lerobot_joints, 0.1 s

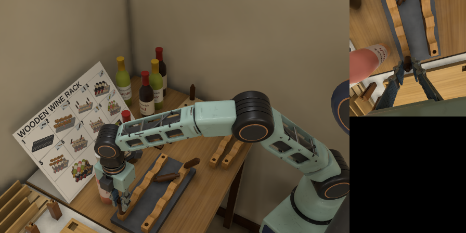R joints -56 41 -11 73 8 66 115, 415 452 103, 0 0 -100, -94 -34 0, 21. Torso joints 307. Base. Camera -145 724 1070, 53 -47 -71, -65 -76 0
{"j1.pos": -56.3, "j2.pos": 40.9, "j3.pos": -11.1, "j4.pos": 73.5, "j5.pos": 7.9, "j6.pos": 66.2, "j7.pos": 115.0, "grip.pos": 16, "t1.pos": 306.9, "forward.pos": 0.0, "left.pos": 0.0, "turn_left.pos": 0.0}

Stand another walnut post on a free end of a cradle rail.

{"j1.pos": -56.2, "j2.pos": 41.4, "j3.pos": -11.1, "j4.pos": 72.8, "j5.pos": 7.9, "j6.pos": 66.9, "j7.pos": 115.0, "grip.pos": 26, "t1.pos": 306.8, "forward.pos": -0.1, "left.pos": 0.2, "turn_left.pos": 0.0}
